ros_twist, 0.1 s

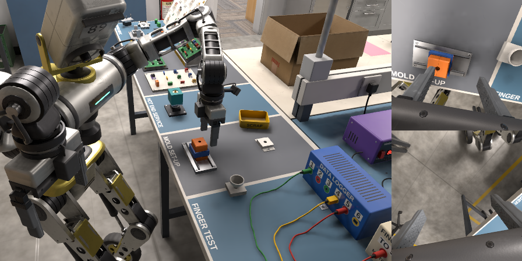R 268 -380 288, 0 0 -100, 0 100 0, 110. L 393 115 122, 0 0 -100, 61 -79 0, 72. Base. Camera 588 -675 723, -23 78 -59, 95 32 4

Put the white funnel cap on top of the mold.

right_twist: {linear: {x: 0.000, y: 0.000, z: 0.000}, angular: {x: 0.00, y: 0.00, z: 0.00}}
right_gripper: {position: 0.110}
left_twist: {linear: {x: 0.199, y: -0.134, z: 0.016}, angular: {x: 0.00, y: 0.00, z: -0.07}}
left_gripper: {position: 0.072}
cmd_vel: {linear: {x: 0.000, y: 0.000}, angular: {z: 0.00}}
